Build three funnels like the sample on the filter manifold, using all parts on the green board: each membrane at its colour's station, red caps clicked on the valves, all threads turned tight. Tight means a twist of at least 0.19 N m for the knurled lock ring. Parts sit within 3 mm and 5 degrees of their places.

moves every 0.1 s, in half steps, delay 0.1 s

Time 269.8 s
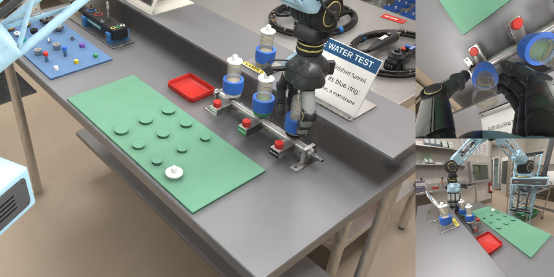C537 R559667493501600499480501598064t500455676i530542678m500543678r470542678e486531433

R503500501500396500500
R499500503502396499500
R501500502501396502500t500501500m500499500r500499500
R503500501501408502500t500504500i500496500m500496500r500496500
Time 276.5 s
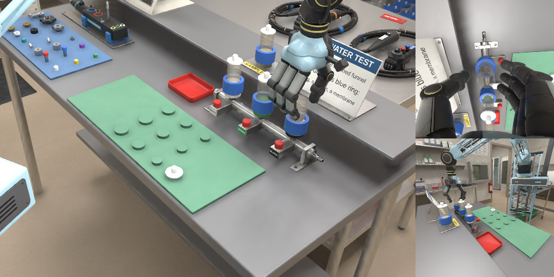C537 R560653493501600501417501444066t500456676i530542677m500545678r470542677e455540470

R484458495500498500500
R472476490500494500500t500501500i500499500m500499500r500499500
R453498480498490501500t500504500i500495500m500496500r500495500
R434510474498488501500t500508500i500492500m500492500r500492500
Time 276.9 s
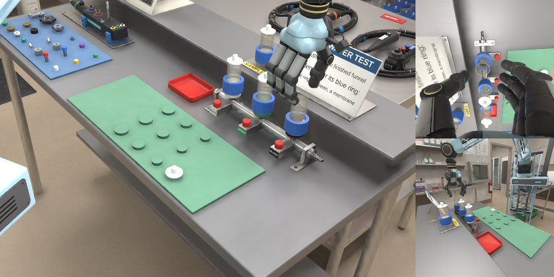C537 R557644493501600501418501443064t500456676i530542678m500543678r470542678e451533468

R414524466500486500500t500511500i500490500m500489500r500490500
R401528462500482500500t500512500i500489500m500488500r500489500
R393530457498478501500t500512500i500488500m500488500r500488500e434450490
R389530457498478501500i500493500m500493500r500493500
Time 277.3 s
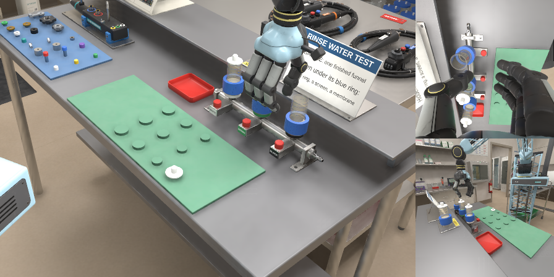C537 R541647487501600501424501435045t500465676i530532678m500533678r470532678e441523467

R386528456498476501500t500504499i500498499m500498499r500498499
R388526456498476501500t500501500i500499500m500499500r500499500
R390526455498476501500t500503500i500496500m500496500r500496500
R391530456498478501500t500502500i500499500m500499500r500499500
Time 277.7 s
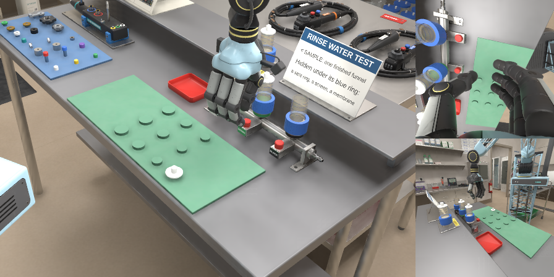C537 R518653478501600501436501423031t500472675i530526678m500526678r470526678e428513462

R392538460498480501500t500508498i500496499m500496499r500496499
R400550461498482501500t500501500i500498500m500498500r500498500
R417560467498484501500t500501500i500499500m500499500r500499500
R433566472498488501500t500505498i500497499m500497499r500497499
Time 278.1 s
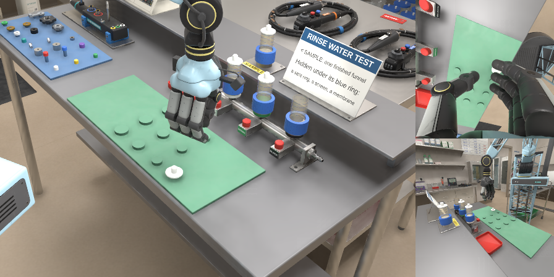C537 R497661470501600501448501415023t500477675i530523677m500523678r470523677e421505457

R454564482499492503500t500500501i500499500m500499500r500499500
R470558486499496503500t500503500i500498500m500498500r500498500
R486544494500498500500t500507498i500496499m500496499r500496499
R494530497t500499501i500501501m500501501r500501501
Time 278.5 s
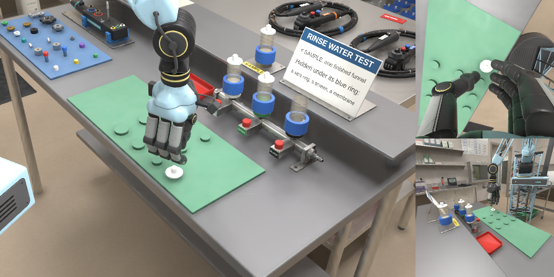C537 R486674466500600500454500411020t500478675i530521677m500522678r470521677e424508458

R498514501t500497501i500501501m500501501r500501501
Rm500502501
hold
R499500498
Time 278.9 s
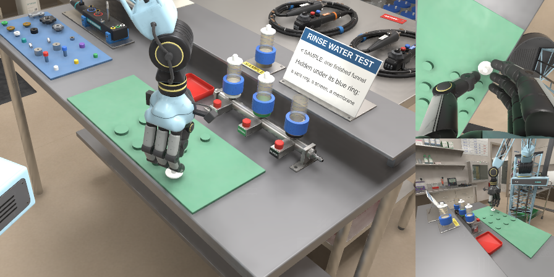C537 R486678466501600500454501411020t500478675i530521678m500521678r470521678e426509460

hold
R500504500
R500512500
R502522499501500502500
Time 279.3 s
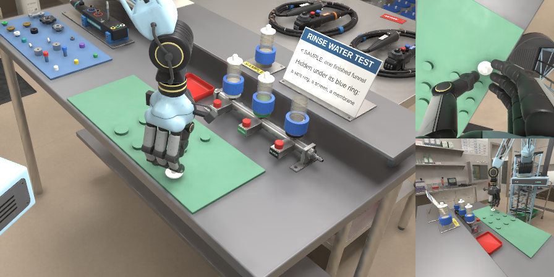C537 R486678466501600500454501411021t500477676i530521678m500521678r470521678e427509460

R502528499
R503526501
R500518500
R500510500t500502500i500497500m500497500r500497500
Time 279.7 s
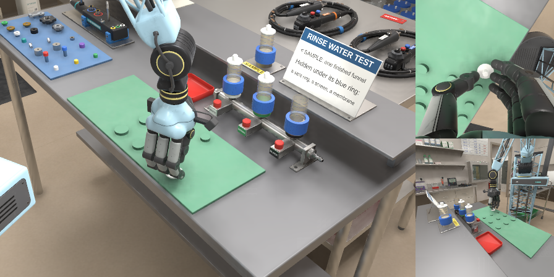C537 R486683466500600501454500411021t500477676i530521678m500521678r470521678e431512461

Rt500505500i500495500m500495500r500495500
R500502500i500495500m500495500r500495500
Rt500505500i500495500m500495500r500495500
Rt500505500i500495500m500495500r500495500
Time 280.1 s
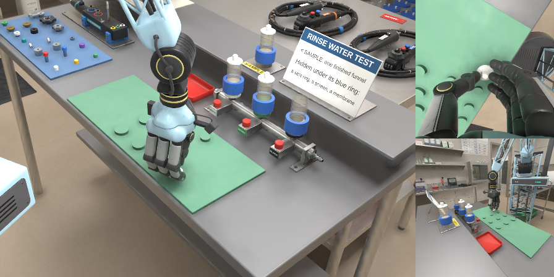C537 R486684466500600501454501411015t500480676i530517678m500518678r470517678e432513461

Rt500505500i500495500m500498500r500495500
Rt500499500i500494500m500500499r500494500
Ri500494500r500494500
Rt500502499i500499499m500498499r500499499
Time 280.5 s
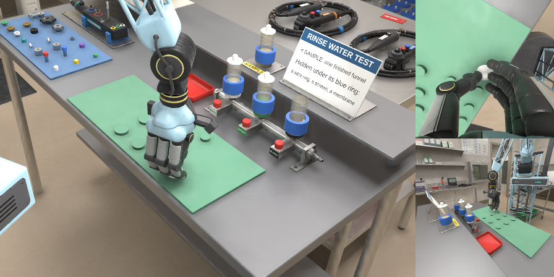C537 R486684466500600501454501411011t500482676i530512678m500517679r470512678e432513461

Rt500506499i500500499m500497500r500500499
Rt500507498i500500499m500496499r500500499
hold
R500494500m500495499
R500482500
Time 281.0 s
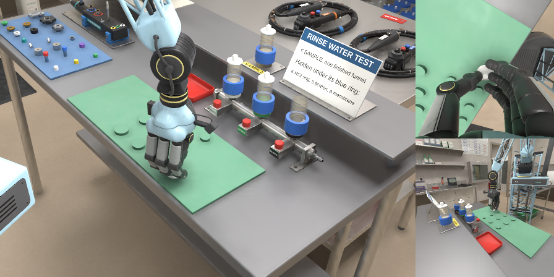C537 R486684466500600501454501411010t500483676i530509677m500517678r470509677e432513461

R502454499
R504428500500498500500
R517406507500496500500
R533396514498494501500
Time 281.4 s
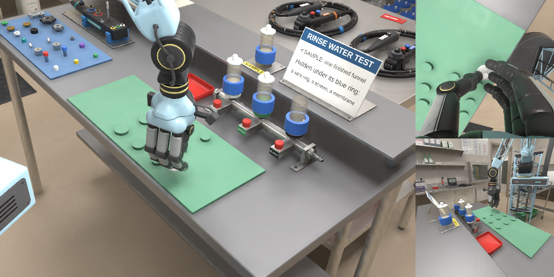C537 R486676466500600501454501411010t500484676i530509677m500517679r470509677e427508458

R559400525498490501500
R578412531498488501500
R597438537499484498500m500494498
R607458543499480498500
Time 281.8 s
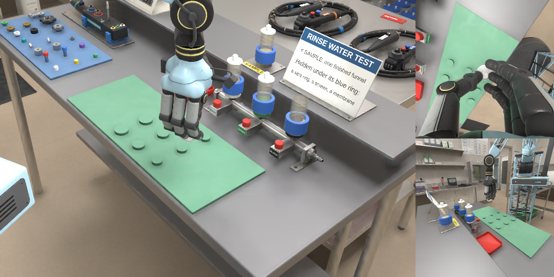C537 R496657470500600501460501408010t500484676i530509677m500517679r470509677e421502453

R612470544500476500500
R615472545500474500500
R614472544500474500500
R612472544502474499500
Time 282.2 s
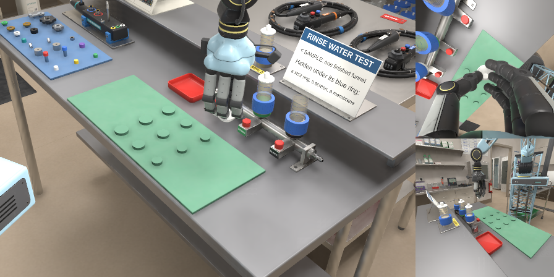C537 R518649478500600500474500403010t500484676i530509677m500517679r470509677e431508456

R610474545502476499500
R611472543502478499500
R604470542502480499500
R595468538502482499500
